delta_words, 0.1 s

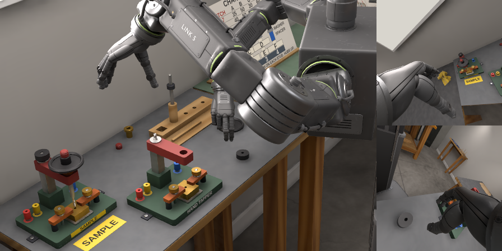R 54 906 1523, -1 100 -1, -5 -1 -100, 50, tips 13 9 105, 20 71 106, 5 71 105, -9 34 55, -18 33 50. L -151 538 1118, 0 100 0, 97 0 -26, 81, tips 13 10 103, 18 -89 104, 3 -90 105, -11 -90 102, -24 -88 86. Base. Camera 1010, -3 50 87, 100 7 0

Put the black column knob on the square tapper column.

R right 33 down 29 away 17 ccw 7 open 1t500499500i500500500m500500500r500500500l500500500 L right 0 B500500500
